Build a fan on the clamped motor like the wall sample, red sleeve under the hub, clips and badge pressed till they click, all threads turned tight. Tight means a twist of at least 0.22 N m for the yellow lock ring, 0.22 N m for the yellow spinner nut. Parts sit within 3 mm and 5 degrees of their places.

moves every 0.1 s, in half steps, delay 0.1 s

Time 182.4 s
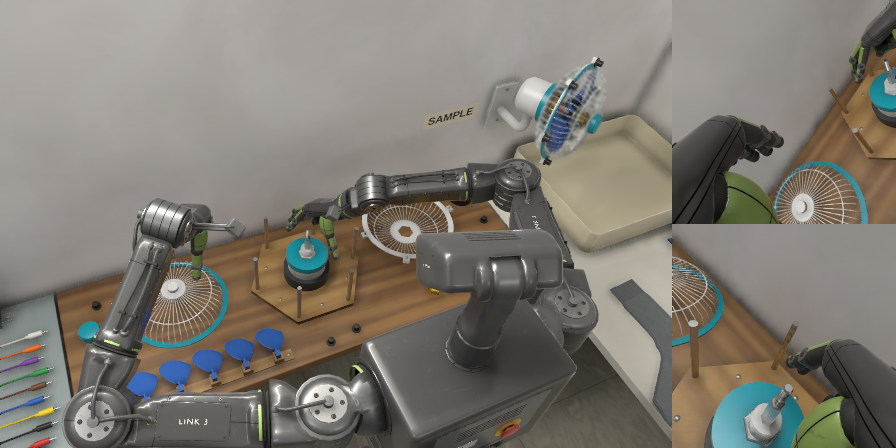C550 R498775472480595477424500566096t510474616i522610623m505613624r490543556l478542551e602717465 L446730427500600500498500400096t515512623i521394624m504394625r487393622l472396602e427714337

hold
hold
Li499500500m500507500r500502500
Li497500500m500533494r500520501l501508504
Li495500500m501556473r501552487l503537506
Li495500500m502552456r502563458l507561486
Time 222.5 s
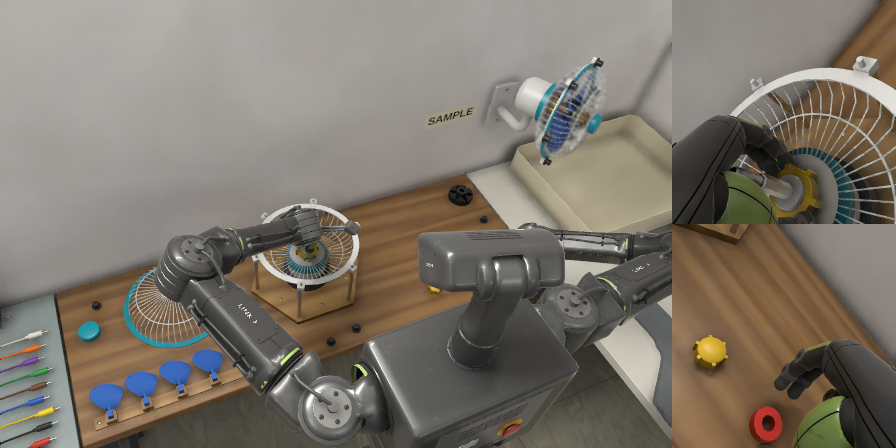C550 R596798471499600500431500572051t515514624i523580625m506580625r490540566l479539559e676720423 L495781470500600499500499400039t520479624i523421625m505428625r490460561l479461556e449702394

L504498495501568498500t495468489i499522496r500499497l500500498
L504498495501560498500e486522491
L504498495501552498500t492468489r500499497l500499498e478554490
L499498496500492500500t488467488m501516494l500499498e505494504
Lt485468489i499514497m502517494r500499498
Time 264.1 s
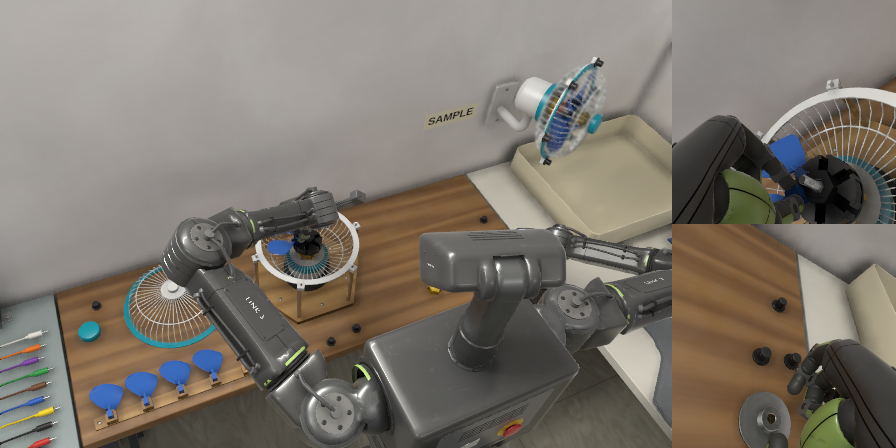C550 R628801482499600500499500600022t516521607i517573607m506544574r490540566l478539560e681721411 L490767468497600499548501412000t516463624i516444625m506455563r490457556l478458551e453691394

L502502494
L503502497
L502502501
L500502500
L499502497
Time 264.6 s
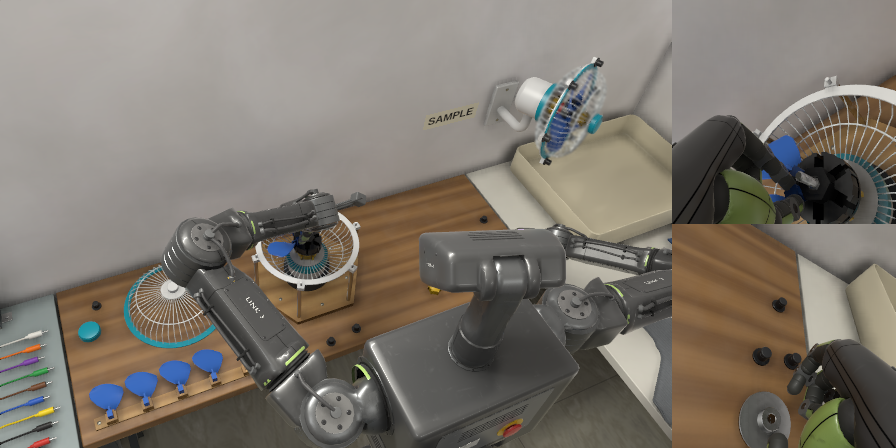C550 R628801482499600500499500600022t516521607i517573607m506544574r490540566l478539560e681721411 L491768467497600499548501412000t516463624i516444625m506455563r490457556l478458551e453692394

hold
L499500497
hold
hold
hold
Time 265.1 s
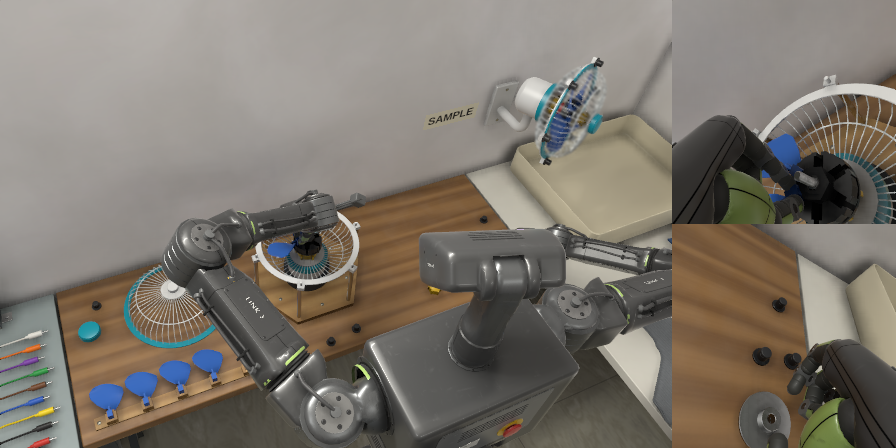C550 R628801483499600500499500600022t516521607i517573607m506544574r490540566l478539560e681721411 L491768467497600499548501412000t516463624i516444625m506455563r490457556l478458551e453692394

hold
L498500499
L498502499
L499504497
hold
Lt502487496
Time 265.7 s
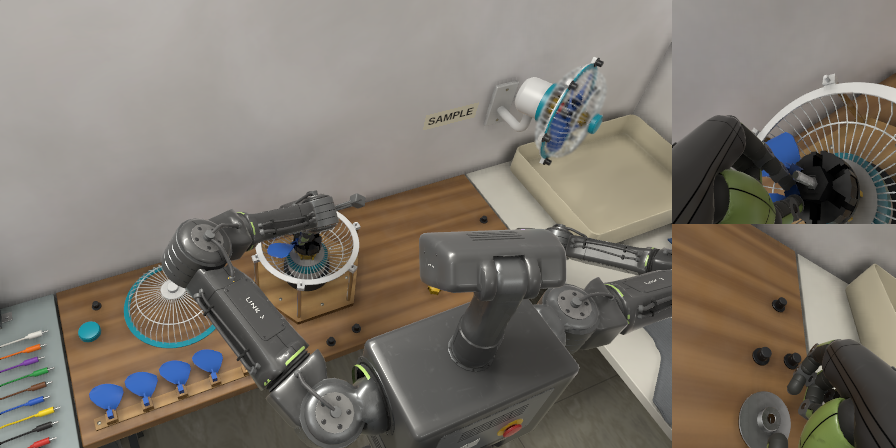C550 R628801482499600500499500600022t516521607i517573607m506544574r490540566l478539560e681721411 L491769467497600499548500412000t516463624i516444625m506455563r490457556l478458551e453693394

hold
hold
L499496497t501492497i501508497
Lt500499500i500501500
Lt500502500i500498500
L499496497t500504500i499496500
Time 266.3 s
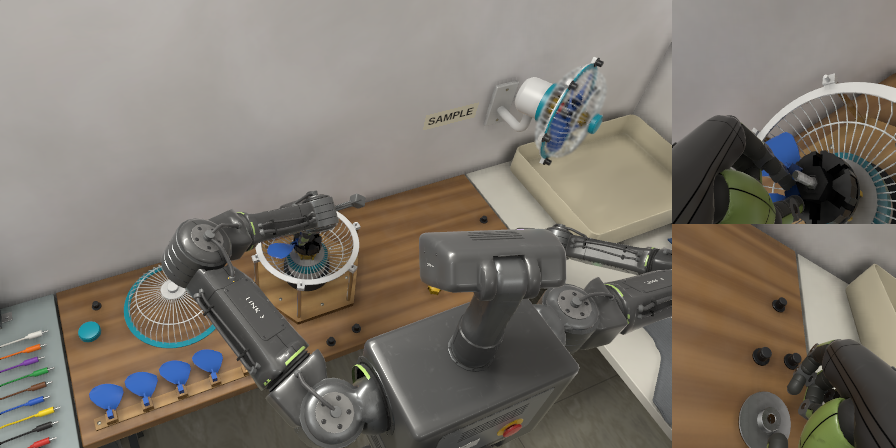C550 R628801483499600500499500600022t516521607i517573607m506544574r490540566l478539560e681721411 L491769467497600499548500412000t516464624i516443625m506455563r490457556l478458551e453693394

hold
L499492497
L499480497500502500500i500497500m500500502r500501502l500500502
L496466492500504500500t500501500m500501507r500502506l501502505
L484466473500516500500m500501505r500501505l501503506
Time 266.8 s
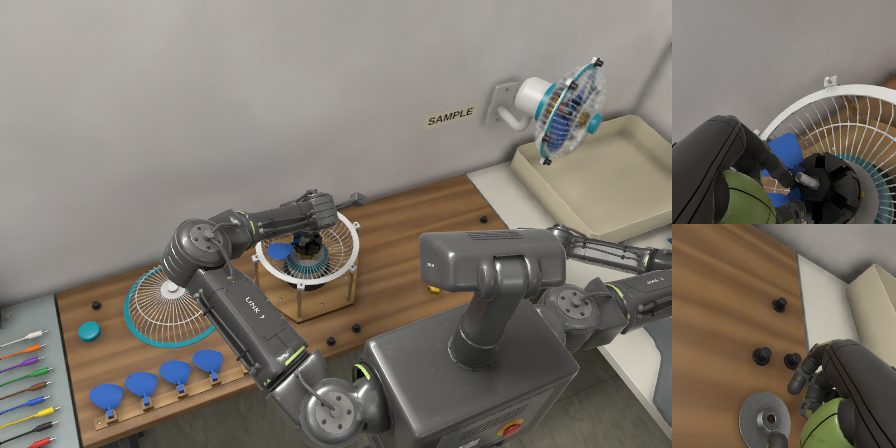C550 R628801483499600500499500600022t516521607i517573607m506544574r490540566l478539560e681721411 L490767467497600499548500412005t516468624i515439625m506455563r490457556l478458551e453692394

L468472452501530498500m500501508r500501503l500502503
L455486430499542497500r500502503l500500502e432500407
L447498417499552497500t499501501m500500505r500502504l500500502e426512386
L445512412501558496500e432528377
L446522414501558496500
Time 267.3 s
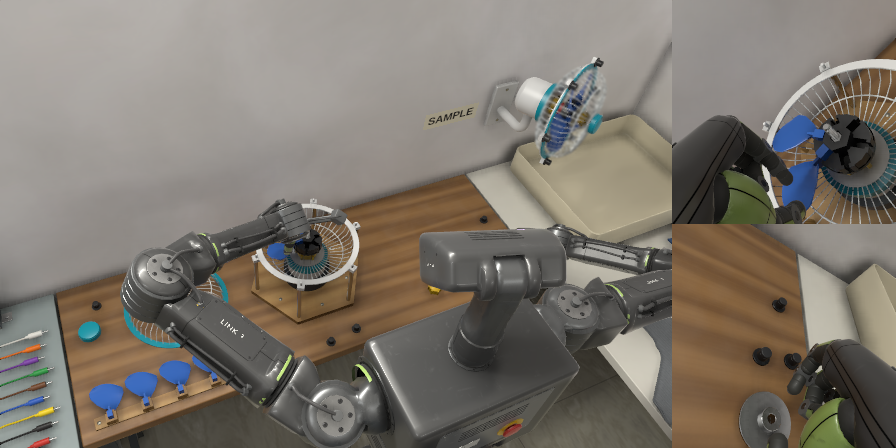C550 R628801482499600500499500600022t516521607i517573607m506544574r490540566l478539560e681721411 L482762454498600499519500402007t515469624i516437625m506457573r490461563l478460557e439691374

L450528420499556497500m500500501r500499501l501500501e454552386
L451536423499556497500r500499501e466566394
L451540423499556497500
L451542423498556499500l500501501e488560415
L451546423498556499500
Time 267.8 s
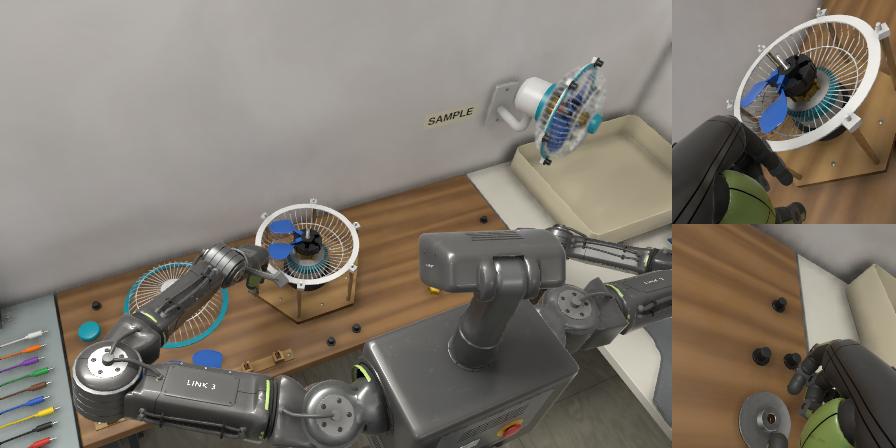C550 R628801482499600500499500600022t516521607i517573607m506544574r490540566l478539560e681721411 L470769434502600499472500404007t515469625i516437625m506457574r490460566l479460559e427705343

L450548420498556499500
L450546420499556497500
L452548421498558499500
L454552422498556499500
L455554424498552499500
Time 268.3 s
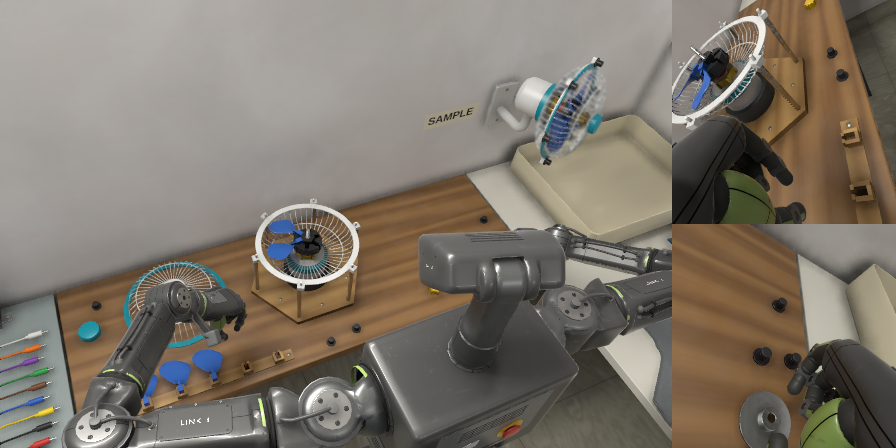C550 R628801482499600500499500600022t516521607i517573607m506544574r490540566l478539560e681721411 L457782413503600497429500429007t515469625i516437625m506457574r490460566l478461560e428716327

L464550440498540499500
L478542460498528499500
L490526480497514501500
hold
L500500500
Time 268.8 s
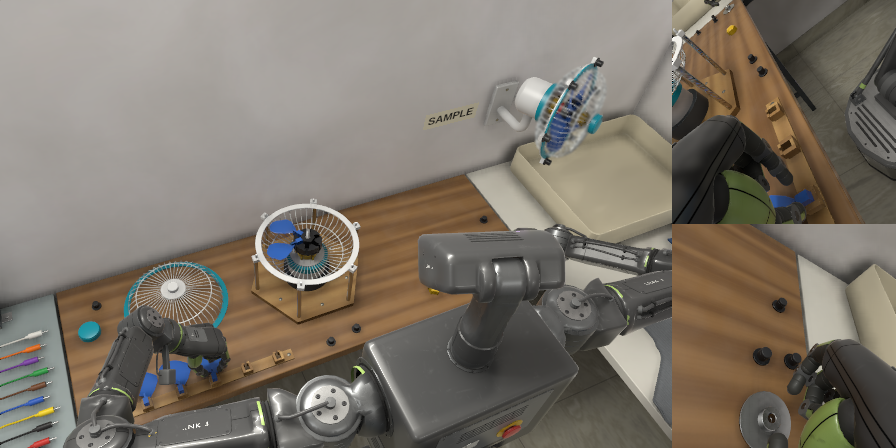C550 R628801482499600500499500600022t516521607i517573607m506544574r490540566l478539560e681721411 L449795397503600495409500460007t515469625i516437625m506457574r490460566l478461560e428719325

hold
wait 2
L499498502
hold
L499500502
hold
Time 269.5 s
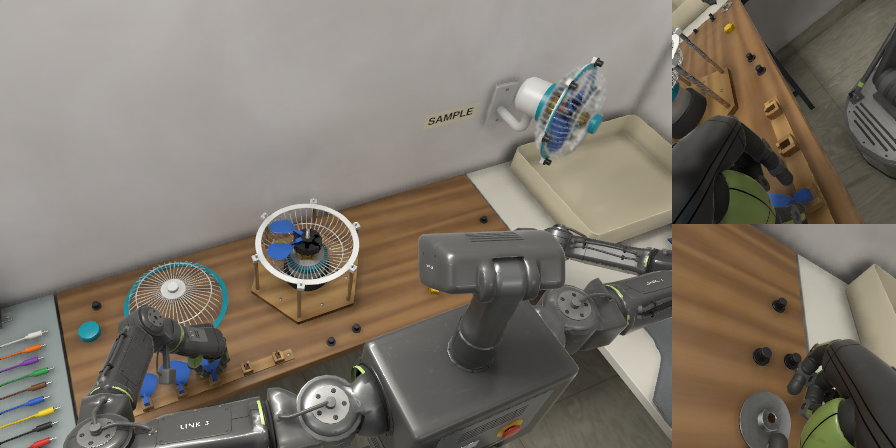C550 R628801482499600500499500600022t516521607i517573607m506544574r490540566l478539560e681721411 L448795397502600494408500460007t515469625i516437625m506457574r490460566l478461560e428719325

hold
hold
L501508498500502500500
L503518497
L503522499
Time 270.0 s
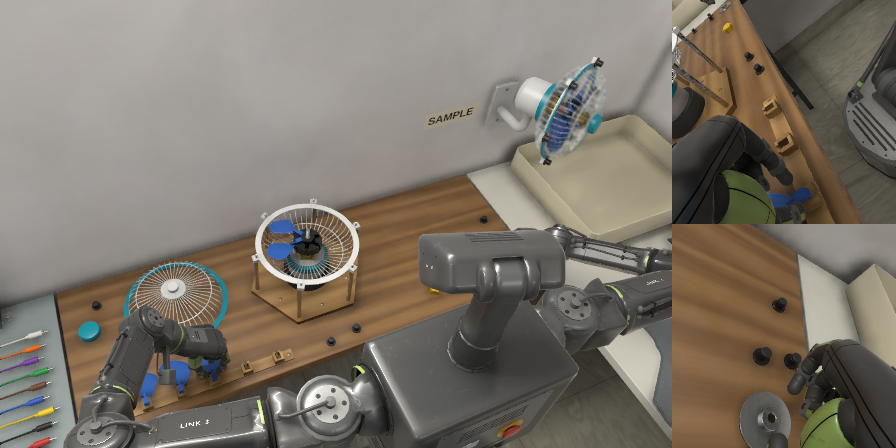C550 R628801482499600500499500600022t516521607i517573607m506544574r490540566l478539560e681721411 L448797397502600494408500460007t515469625i516437625m506457574r490460566l478461560e428719326

L500518500
L500510500
hold
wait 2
L499500497502500501500t500493500i500505500
hold
